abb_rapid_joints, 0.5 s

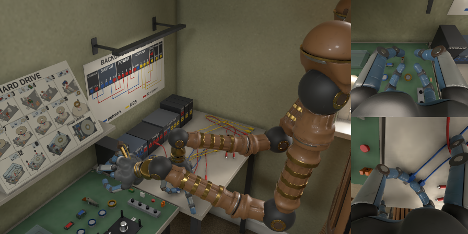R joints -46 25 7 77 -7 -101 159, 578 163 5, 4 -5 -100, -53 -85 2, 9, tips 0 -15 163, 126 0 172, 1 14 158, -141 -1 162. L joints 55 2 -39 109 21 -50 115, 769 373 168, 90 -1 -45, 31 -71 64, 43, tips 0 31 179, 31 0 179, 0 -31 179, -31 0 179. Torso joints 457. Base. Camera -10 1139 1011, 45 -74 -49, -85 -52 0
T_ROB_R: MoveAbsJ [-45.7,24.9,7.4,76.9,-6.8,-101.2,159.5], vmax, fine, tool0;
T_ROB_R: g_MoveTo 9.4;
T_ROB_R: Set_thumb [0.0,-14.8,162.6];
T_ROB_R: Set_index [126.2,0.2,172.1];
T_ROB_R: Set_middle [0.8,14.2,158.3];
T_ROB_R: Set_ring [-141.0,-0.5,161.8];
T_ROB_L: MoveAbsJ [54.8,2.0,-38.8,109.1,20.5,-49.6,115.2], vmax, fine, tool0;
T_ROB_L: g_MoveTo 43.0;
T_ROB_L: Set_thumb [0.0,31.4,178.7];
T_ROB_L: Set_index [30.9,0.3,178.8];
T_ROB_L: Set_middle [-0.1,-31.2,178.7];
T_ROB_L: Set_ring [-31.4,-0.1,178.9];
Set_torso [456.8];
Set_base [0.0,0.0,0.0];

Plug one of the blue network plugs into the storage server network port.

T_ROB_R: MoveAbsJ [-45.4,24.8,7.3,82.7,-7.0,-105.7,157.6], vmax, fine, tool0;
T_ROB_R: g_MoveTo 0.0;
T_ROB_R: Set_thumb [0.0,-1.4,151.8];
T_ROB_R: Set_index [116.0,0.1,176.7];
T_ROB_R: Set_middle [0.5,-2.1,147.9];
T_ROB_R: Set_ring [-126.9,0.3,171.3];
T_ROB_L: MoveAbsJ [54.9,1.9,-38.7,109.4,20.5,-49.7,115.1], vmax, fine, tool0;
T_ROB_L: g_MoveTo 42.8;
T_ROB_L: Set_thumb [0.0,30.7,178.7];
T_ROB_L: Set_index [30.8,0.3,178.8];
T_ROB_L: Set_middle [0.1,-31.0,178.8];
T_ROB_L: Set_ring [-30.8,-0.1,178.8];
Set_base [-0.1,-0.2,0.0];
